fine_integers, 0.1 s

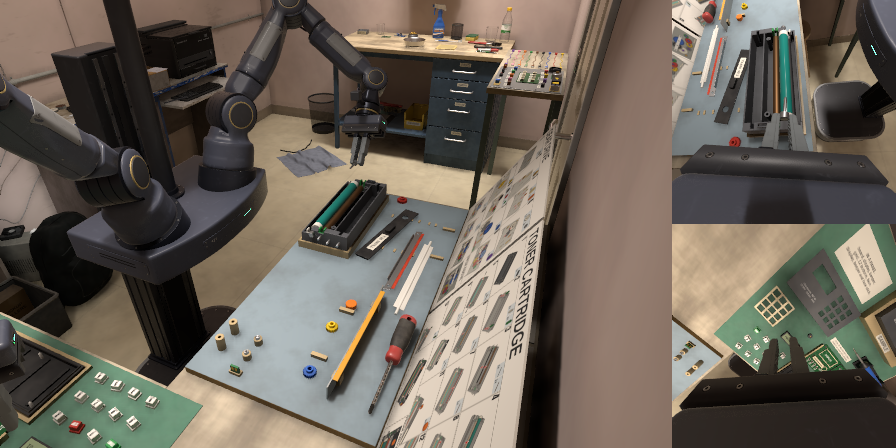R 336 -637 179, -1 0 -100, -57 -82 0, 15. L 405 264 121, 7 -68 -73, -98 9 -18, 11. Base. Camera 818 -738 636, -36 75 -55, 91 42 -2
33601,-63666,17894,29981,-9376,-108,1545,40505,26438,12115,16722,-19709,8500,1146,0,0,0

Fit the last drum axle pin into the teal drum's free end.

33602,-63669,17891,29979,-9375,-105,1545,40473,30590,10999,17206,-17732,7851,0,1,-3,1
